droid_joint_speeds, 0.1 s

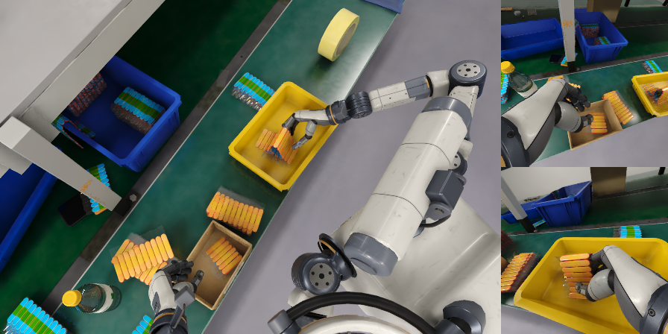R joints 83 68 -107 126 -116 15 -108, 378 -47 847, -17 72 -67, 97 24 0, 19, tips 15 30 124, 21 64 126, 4 64 125, -13 64 121, -27 66 109. L joints 100 130 -65 115 124 -87 28, 222 379 1025, 6 -62 -79, -92 -33 19, 13, tips 15 -32 125, 21 -61 125, 4 -61 125, -13 -61 121, -27 -63 109. Torso joints 469. Camera 101 311 1796, 28 -21 -94, -61 -79 -1

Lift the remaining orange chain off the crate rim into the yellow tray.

[0.20, 0.07, -0.16, -0.02, 0.37, -0.05, -0.33, 0.81, 0.000, 0.000, 0.000, 0.000, 0.000, 0.000, 0.000, 0.000, 0.000, 0.000, 0.000, 0.000, 0.000, 0.000, 0.000, 0.00, 0.00, 0.00, 0.00, 0.00, 0.00, 0.00, 0.86, 0.000, 0.000, 0.000, 0.000, 0.000, 0.000, 0.000, 0.000, 0.000, 0.000, 0.000, 0.000, 0.000, 0.000, 0.000, 0.000]
